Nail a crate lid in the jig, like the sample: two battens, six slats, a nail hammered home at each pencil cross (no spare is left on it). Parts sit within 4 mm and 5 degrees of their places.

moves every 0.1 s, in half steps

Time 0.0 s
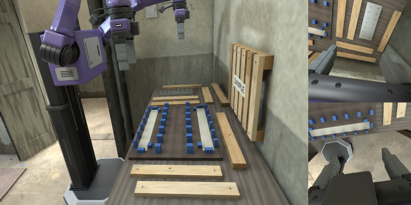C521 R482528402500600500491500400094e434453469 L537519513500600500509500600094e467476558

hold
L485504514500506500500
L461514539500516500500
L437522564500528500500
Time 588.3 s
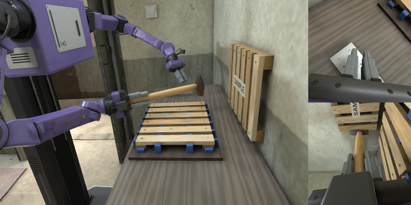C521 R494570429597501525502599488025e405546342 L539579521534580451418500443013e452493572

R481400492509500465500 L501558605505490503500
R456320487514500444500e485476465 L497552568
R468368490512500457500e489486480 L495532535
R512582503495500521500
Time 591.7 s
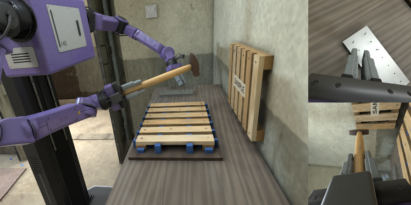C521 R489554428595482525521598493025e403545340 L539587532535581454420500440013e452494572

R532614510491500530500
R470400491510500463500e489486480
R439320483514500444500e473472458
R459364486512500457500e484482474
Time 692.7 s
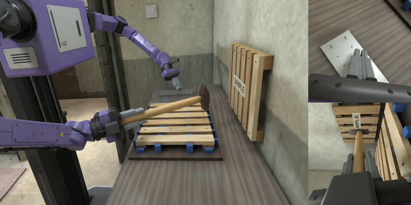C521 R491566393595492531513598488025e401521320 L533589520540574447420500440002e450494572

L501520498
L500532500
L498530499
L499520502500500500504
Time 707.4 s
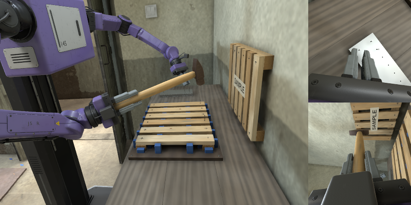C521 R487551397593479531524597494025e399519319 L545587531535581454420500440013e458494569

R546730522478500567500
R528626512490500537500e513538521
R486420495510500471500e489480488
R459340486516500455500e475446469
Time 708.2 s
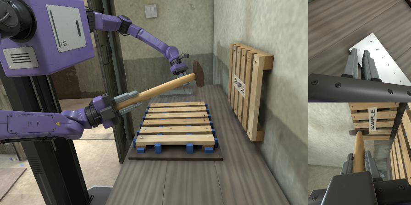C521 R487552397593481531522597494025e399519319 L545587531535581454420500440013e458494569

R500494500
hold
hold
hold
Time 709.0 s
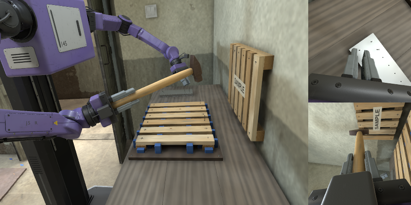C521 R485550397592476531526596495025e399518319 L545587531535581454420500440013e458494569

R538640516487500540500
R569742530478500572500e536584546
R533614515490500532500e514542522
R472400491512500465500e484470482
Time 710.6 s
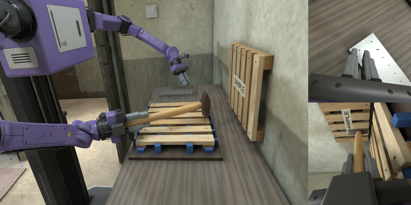C521 R492572400595498531506599489025e402527323 L546587531535582454420500440013e458494569

R438318477518500445500e469432460
R457364488513500456500e481456475
R517576514495500518500e510534517
R565722530478500567500e533576544
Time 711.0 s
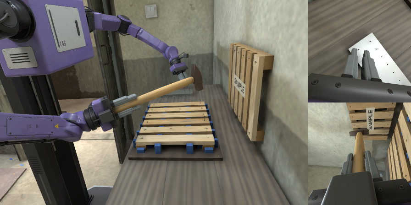C521 R487560398594488531516598492025e399520320 L545586531535581454420500440013e458494569

R536610515490500532500e511538520
R473398489512498465500e484468482
R438318477518498445500
R457364485513498456500
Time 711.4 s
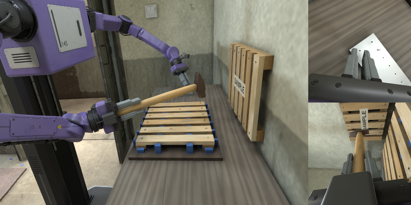C521 R487555397593482531521598494025e399521320 L546587531535581454420500440013e458494569

R518576512496500517500
R565722530479502566500e533578544
R536610515491500530500e512538518
R472398491512498465500e484468482
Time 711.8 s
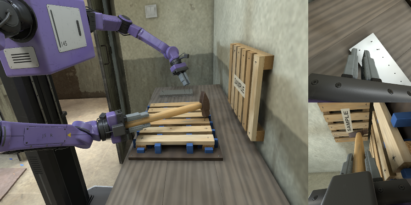C521 R492573400595498531506599489025e402527324 L546587532535582454420500440013e458494569

R439318476518500445500e468432459
R457364485515500457500e481456475
R517576511496500517500e510534517
R565722530479500566500e532578546
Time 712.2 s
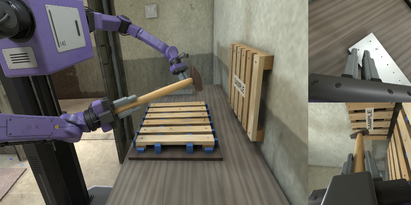C521 R487561398594488531515599492025e399520320 L545586531535581454420500440013e458494569

R538614516489500534500e514540522
R477408491510500468500e486474485
R443330478518500449500e470438463
R454348483
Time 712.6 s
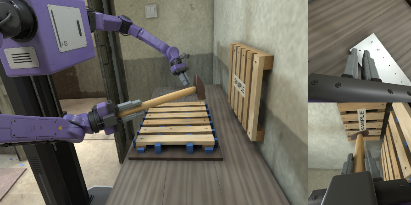C521 R487557397594484531519598493025e399521320 L546587531535581454420500440013e458494569

R475428495510498471500
hold
hold
hold
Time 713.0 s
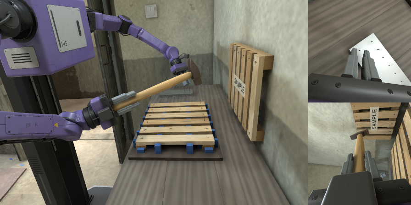C521 R486552397593478531524597495025e398519319 L546587531535582454420500440013e458494569

hold
hold
hold
R477516506508500506500
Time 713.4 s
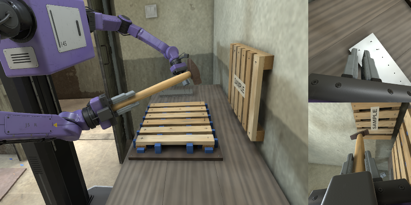C521 R485552397593478531525597495025e398519319 L545587531535581454420500440013e458494569

R453534509516502516500
R429548512522502525500
R421552514525500527500
R419554515527498528500
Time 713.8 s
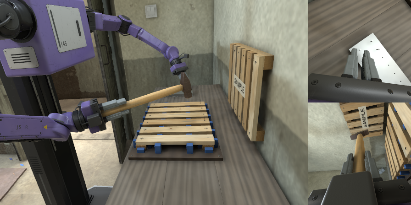C521 R475560399595489528510599505025e395519319 L545587531535581454420500440013e458494569

R424558516525500527500
R441572513520500521500
R457582510514500512500
R478570504
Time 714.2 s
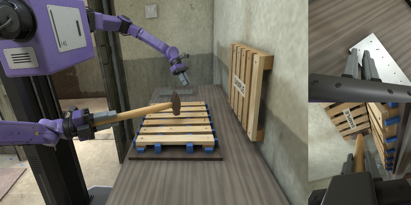C521 R466571401596499528497599515025e392521321 L545587531535581454420500440013e458494569

R489546502506500499500e493526514
R497522501e490514508
R500508500502500501510
R499500502500500500505
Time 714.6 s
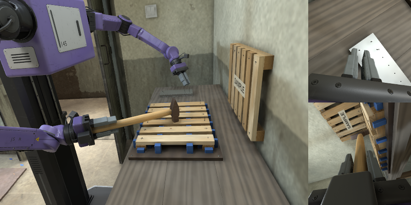C521 R465576401596500528495599516035e391524323 L545587531535581454420500440013e458494569

hold
R500500500
R503500499498500499500
R503500502489500495500
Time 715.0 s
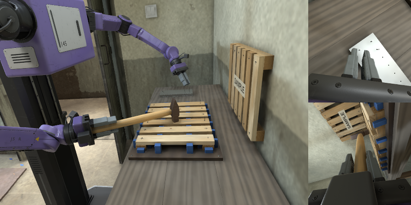C521 R465576401596500528495599516030e391524323 L545587531535581454420500440013e458494569

R507500505477498491500
R510500507468498490500
R513498509463498490500
R513498509462498489500
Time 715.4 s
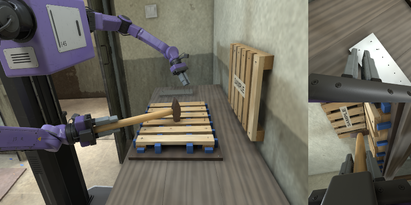C521 R466576402596500529501600499030e392525323 L545587531535581454420500440013e458494569

R512498508465498488500
R508500506474498492500
hold
R502500501
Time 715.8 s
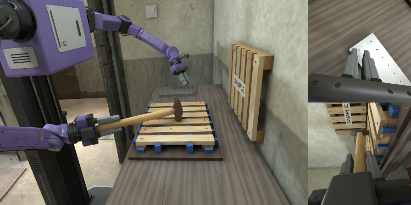C521 R468576403596500530505599486030e393525323 L545587531535581454420500440013e458494569

R500500500498500499500
hold
R500500500500500500470
hold
hold
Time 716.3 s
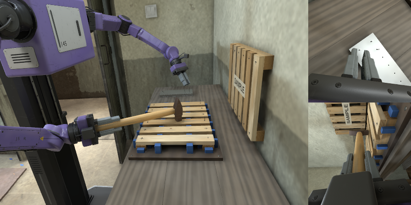C521 R468576403596500530504599485025e393525323 L545587531535581454420500440013e458494569

hold
hold
hold
R500492500
R500462500
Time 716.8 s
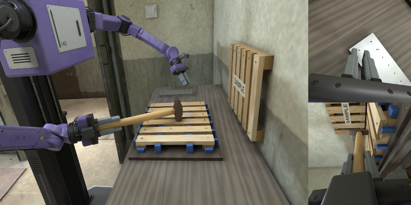C521 R468576403595501530504599485025e393525323 L545587531535581454420500440013e458494569

R500432500
R500432500
R499450502
hold
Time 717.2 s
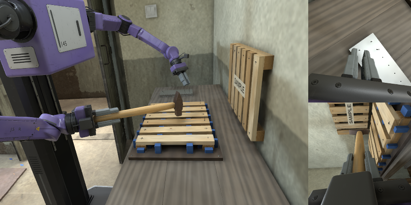C521 R468567403595502530502599485025e393520320 L545587531535581454420500440013e458494569

hold
hold
R500498500503500492500
hold
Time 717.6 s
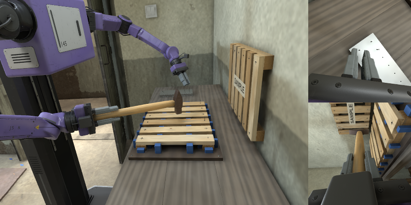C521 R468566403595502530503599485025e393519320 L545587531535582454420500440013e458494569

R500498500501500491500
hold
hold
R500496500502500494500
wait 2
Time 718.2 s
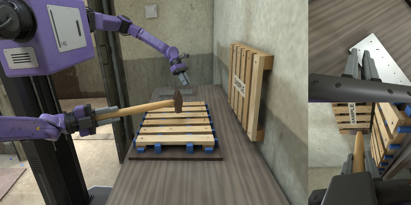C521 R468567403595500530505599485025e393520320 L545587531535581454420500440013e458494569

R500496500502500494500
hold
R516478494505500489500
R548446482510498478500
R579414469514496469500
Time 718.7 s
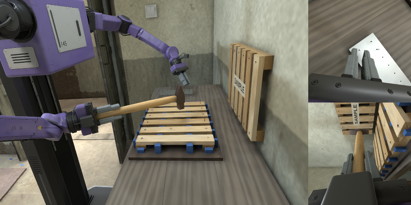C521 R471563401595495530509599488025e394519320 L545587531535581454420500440013e458494569

R596394462517496461500
R584406465516496465500
R555436477
R550548501498500511500e512528511
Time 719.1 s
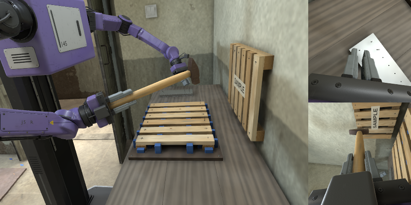C521 R484550396592479532524597495025e398516318 L546587531535582454420500440013e458494569

R575710525479502563500e531584543
R560698526482500558500e522578539
R500502500502500497500e496504499
R447336481518498445500e474440468
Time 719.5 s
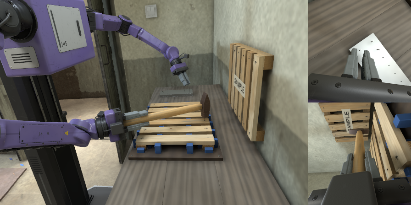C521 R490568398595499531505599489026e401526322 L546587531535582454420500440013e458494569

R440322478517498446500e471428461
R484466502506498485500e493494495
R552682526484500552500e527572538
R559694528e527572538
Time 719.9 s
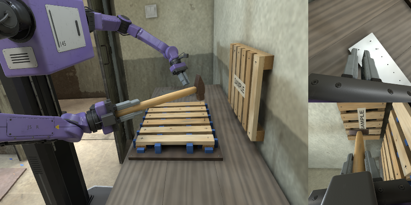C521 R490567398595498532506599489025e399520320 L545586531535581454420500440013e458494569

R506508502501500498500e499506502
R452346485516500448500e475446469
R441334479515498452500e469430460
R461390490513498460500
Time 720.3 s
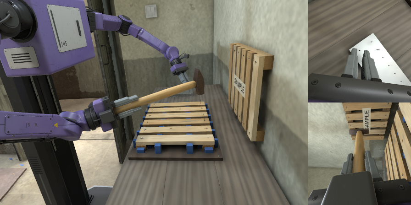C521 R485554397593483532520598493025e398519319 L545587531535581454420500440013e458494569

hold
hold
hold
hold
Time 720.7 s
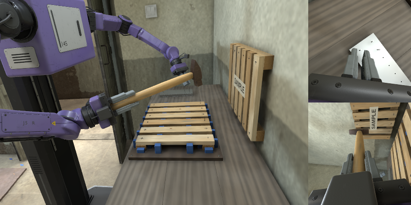C521 R485551396593480532523597494025e397517318 L546587531535582454420500440013e458494569

hold
R494488501
R502508504500500500500
R541634521489502538500
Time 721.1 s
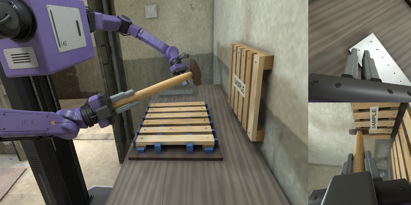C521 R485552397593481532522597494025e397517318 L545587531535581454420500440013e458494569

R571736534477500569500
R532612517491500530500e515544520
R469400489512498465500e484466482
R436320476518498445500e462428460
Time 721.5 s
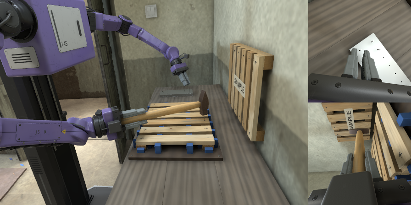C521 R489564398595495532509599490025e400524322 L546587531535582454420500440013e458494569

R459366486513498456500
R519576515495500518500
R565720532479502566500
R536608515490500532500e513540521
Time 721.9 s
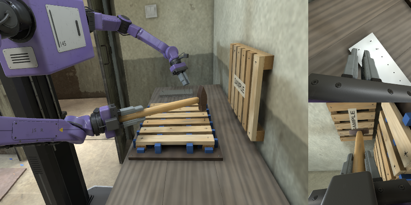C521 R491572399595503531501599487026e399523321 L545587531535581454420500440013e458494569

R471398490512498465500e485464480
R436318476517498446500e465426459
R456366487513498456500
R520576514495500518500
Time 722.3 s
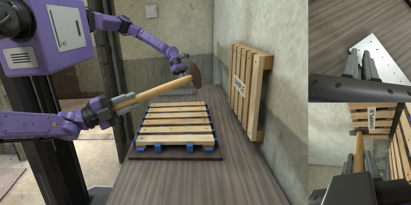C521 R485553397593481532522597494025e397518319 L545586531535581454420500440013e458494569

R568722532479500566500
R536608515490500532500e513540521
R471398490513500463500e485466480
R435318475518500445500e468426459
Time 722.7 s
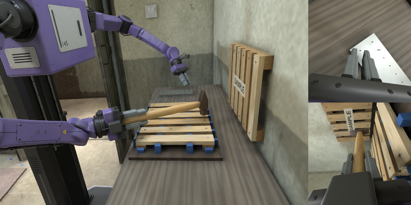C521 R489564398595495531508599489025e400524322 L546587531535582454420500440013e458494569

R454364486515498457500e479452474
R518576512495500518500e508536517
R568722532478500567500e532584546
R538608516491500530500e513542521
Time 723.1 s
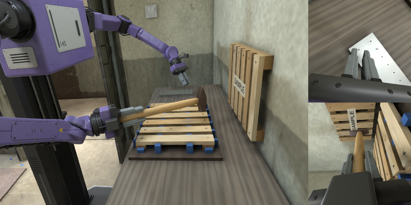C521 R491572399595504531500599487026e399523321 L545587531535581454420500440013e458494569

R471396490511498462500e483464479
R435316475518498445500e469426460
R446338483516498448500
hold
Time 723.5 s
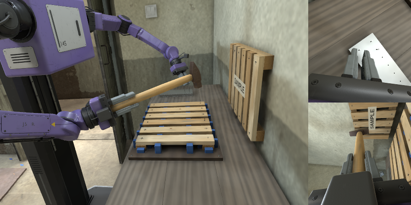C521 R484552396593480532523597494025e397518319 L545586531535581454420500440013e458494569

hold
hold
hold
hold
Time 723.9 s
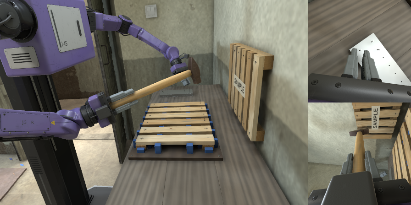C521 R484550397592479532524597495025e397517318 L546587531535582454420500440013e458494569

hold
hold
R502498497516498498500
R505498496528496502500
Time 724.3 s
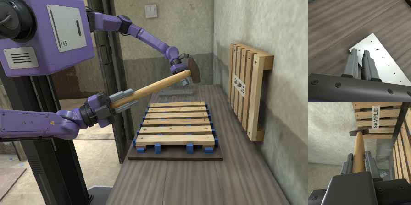C521 R484550396592478532524597498025e397517318 L545587531535582454420500440013e458494569

R503498495528496502500
R509520501516498508500
R546646517494502544500
R572742532479502573500e536592551
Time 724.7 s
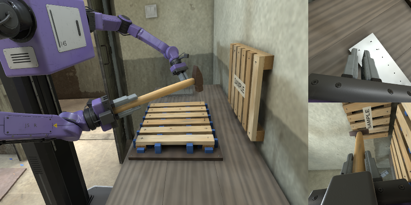C521 R488560397595489531510599504025e397519319 L545587531535581454420500440013e458494569

R533614515490500532500e511544522
R469400489512498465500e482466480
R435320478518498445500e469426457
R457366485513498456500e480452472
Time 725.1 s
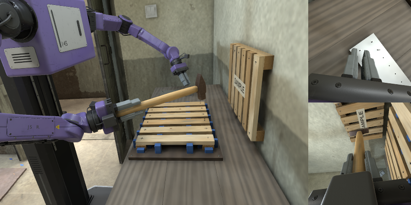C521 R486556396594484531515599506025e398520320 L546587531535581454420500440013e458494569

R519576515495500518500e509536518
R568720532478500567500e531584547
R538608516491500530500e511544522
R471398490512498465500e483464479
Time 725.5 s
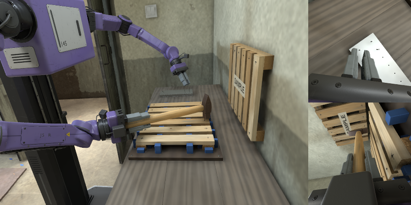C521 R492573399595500531499600501026e400528324 L546587531535582454420500440013e458494569

R434318477518498445500
R446340483516498448500
R472424495
hold
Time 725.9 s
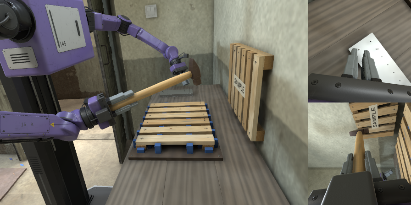C521 R484551396593478531521598507025e396518319 L545586531535581454420500440013e458494569

hold
hold
hold
hold
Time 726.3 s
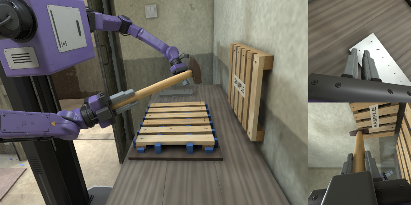C521 R484550396593478531521598507025e396518318 L545587531535581454420500440013e458494569

hold
R469524510501500506500
R435552521499502516500
R403576528498502525500
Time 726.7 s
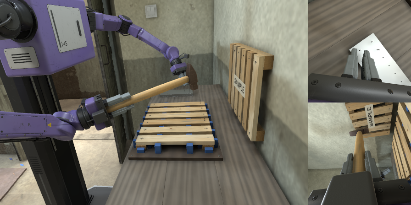C521 R479555398594484530515599507025e395518319 L546587531535582454420500440013e458494569

R394584532496500527500
R410594528497498522500
R435602521497498515500e479540524
R465584512
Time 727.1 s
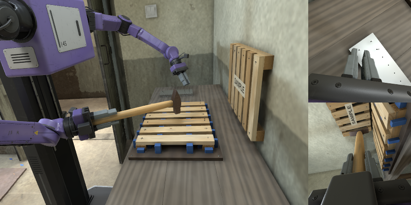C521 R466571402595498531501600504025e392520320 L545587531535581454420500440013e458494569

R482554505
R493526503
R497508501500502500510
R500502500500500500505
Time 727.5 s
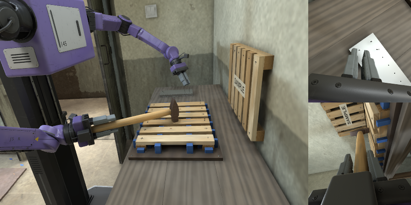C521 R464575402595499531500600504035e390524323 L545587531535581454420500440013e458494569

hold
R507500500491500496500
R513500502480502494500
R519500504471502490500
